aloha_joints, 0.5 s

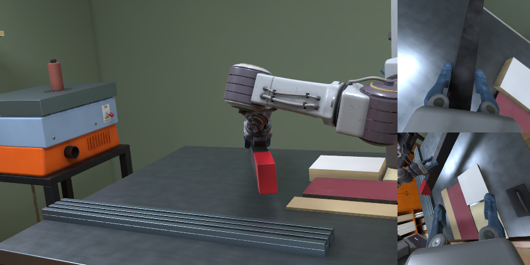R joints 164 -2 -70 126 -80 -35 163, 306 -319 282, 51 46 -73, 20 -89 -42, 72. L joints 103 19 69 84 29 7 114, 543 -10 131, 56 -52 -64, -68 -73 0, 39. Torso joints 620. Base. Camera -377 1000 468, 74 -64 -21, -67 -74 -9
[1.792, 0.331, 1.206, 1.459, 0.502, 0.116, 1.990, 0.55, 2.870, -0.034, -1.230, 2.201, -1.394, -0.611, 2.846, 1.00, 0.620, 0.000, 0.000, 0.000]

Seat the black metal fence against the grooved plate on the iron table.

[1.818, 0.496, 1.187, 1.506, 0.621, 0.304, 2.190, 0.00, 2.869, -0.035, -1.228, 2.200, -1.393, -0.608, 2.847, 1.00, 0.621, 0.000, 0.000, 0.000]
